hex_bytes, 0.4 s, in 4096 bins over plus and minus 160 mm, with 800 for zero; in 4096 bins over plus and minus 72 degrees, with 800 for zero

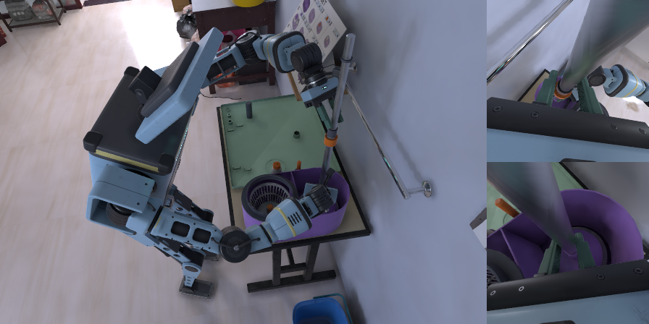R 221 1052 711, 21 70 68, 96 0 -29, 24. L 223 712 721, 39 71 -59, -84 0 -55, 33. Base. Camera 1959, -6 77 63, 100 7 0

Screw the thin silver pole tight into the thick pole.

800800800800800800FE780080D80EAB97FD53FB30800800800
